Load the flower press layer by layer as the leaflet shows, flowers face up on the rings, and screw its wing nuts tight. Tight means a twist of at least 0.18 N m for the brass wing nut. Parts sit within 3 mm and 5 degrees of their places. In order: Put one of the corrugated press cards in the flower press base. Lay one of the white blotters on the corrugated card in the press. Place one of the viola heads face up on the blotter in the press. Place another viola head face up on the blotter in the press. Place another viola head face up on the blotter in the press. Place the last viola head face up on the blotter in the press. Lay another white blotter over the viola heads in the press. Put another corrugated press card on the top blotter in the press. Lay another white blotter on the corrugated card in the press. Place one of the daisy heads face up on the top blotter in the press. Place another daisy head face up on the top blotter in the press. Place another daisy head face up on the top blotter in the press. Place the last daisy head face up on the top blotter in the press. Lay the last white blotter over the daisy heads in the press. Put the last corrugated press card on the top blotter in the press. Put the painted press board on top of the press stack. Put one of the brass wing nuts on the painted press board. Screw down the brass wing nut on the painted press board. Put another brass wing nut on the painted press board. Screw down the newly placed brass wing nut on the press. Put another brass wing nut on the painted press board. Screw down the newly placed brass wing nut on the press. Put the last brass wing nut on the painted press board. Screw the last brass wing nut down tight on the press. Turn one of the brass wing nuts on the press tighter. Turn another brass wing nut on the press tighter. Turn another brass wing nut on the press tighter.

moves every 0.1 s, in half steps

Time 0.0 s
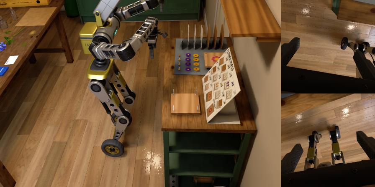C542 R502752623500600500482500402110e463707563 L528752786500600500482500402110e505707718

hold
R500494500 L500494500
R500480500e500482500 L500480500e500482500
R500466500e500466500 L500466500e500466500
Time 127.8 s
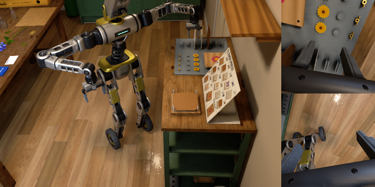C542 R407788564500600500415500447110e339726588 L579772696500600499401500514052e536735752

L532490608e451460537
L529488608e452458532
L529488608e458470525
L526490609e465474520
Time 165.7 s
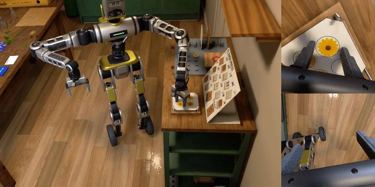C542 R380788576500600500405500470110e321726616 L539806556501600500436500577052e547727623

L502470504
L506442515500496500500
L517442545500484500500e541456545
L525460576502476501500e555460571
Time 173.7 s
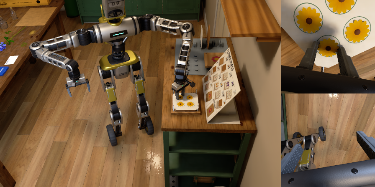C542 R380788576500600500405500470110e321726616 L540806571500600500423500436040e557723635

hold
L500500500500500500512
hold
hold
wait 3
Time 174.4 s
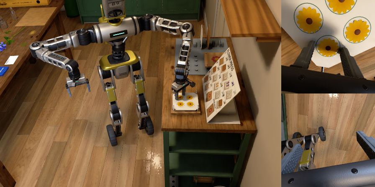C542 R380788576500600500405500470110e321726616 L540806571500600500423500436052e557723635

hold
hold
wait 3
L500476500
L500452500
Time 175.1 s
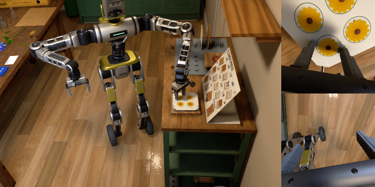C542 R380788576500600500405500470110e321726616 L540804571500600500423500436052e558722636

L500442500
L502450501
L500470500
L500490500
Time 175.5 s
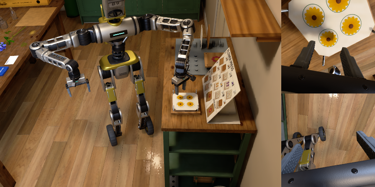C542 R380788576500600500405500470110e321726616 L540794571500600500423500436052e559718638

hold
hold
B496500503
B483500510
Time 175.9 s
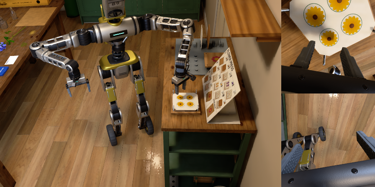C542 R381788576500600500405500470110e321726616 L540794573500600501423500436052e559718639

B468499520
B457499526
R500498503 B454499527
L500500500 B461500523
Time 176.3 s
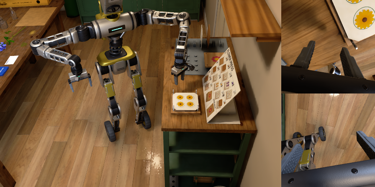C542 R382788588500600500407500463110e320726623 L541794595500600500428500431052e555718662

B477500514
R500502497 L501502496 B493500501
B501499483
B503500467
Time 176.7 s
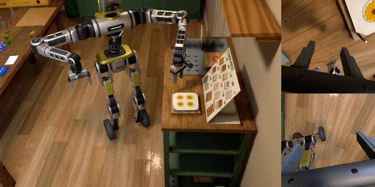C542 R381788593500600500407500463110e318726628 L540794601500600500428500431052e553718669

R496500502 L496498499 B501500462
B500500471
hold
R503500500 L503502503
